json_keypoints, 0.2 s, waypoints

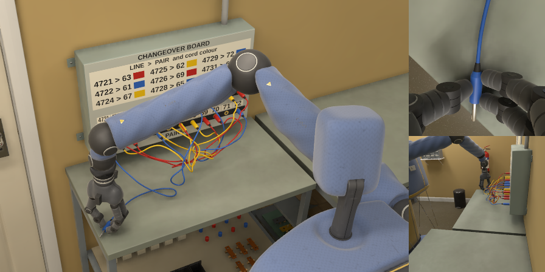R 749 242 21, 1 2 -100, -73 -68 -2, 7, tips 0 -16 176, 15 14 177, -15 14 177. Base. Camera -484 616 1312, 69 -40 -60, -48 -88 3
{"arm": {"points": [748.1, 240.2, 141.2, 759.5, 251.4, 21.5, 739.5, 232.7, 21.0], "thumb": [0.0, -16.3, 175.7], "index": [15.2, 13.7, 177.1], "middle": [-15.2, 13.5, 177.2]}, "base": [0.0, 0.0, 0.000]}

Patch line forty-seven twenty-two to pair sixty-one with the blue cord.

{"arm": {"points": [746.3, 243.0, 139.1, 754.6, 252.0, 19.3, 740.2, 238.0, 18.9], "thumb": [0.0, -3.2, 170.3], "index": [15.2, 4.2, 174.1], "middle": [-15.2, 4.1, 174.2]}, "base": [0.0, 0.1, 0.001]}
